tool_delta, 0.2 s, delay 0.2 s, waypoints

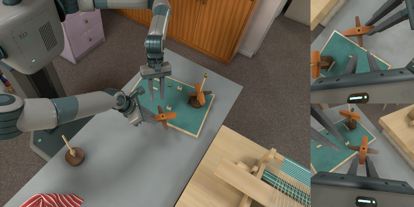R 40 871 532, 59 79 18, 29 0 -96, 25. L 56 862 641, 9 94 -34, -97 0 -26, 36. Base. Camera 998, 5 82 58, 100 -6 0

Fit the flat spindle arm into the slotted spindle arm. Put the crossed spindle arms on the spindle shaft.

R500501501500500500490 L498500499501500499500 B500500500
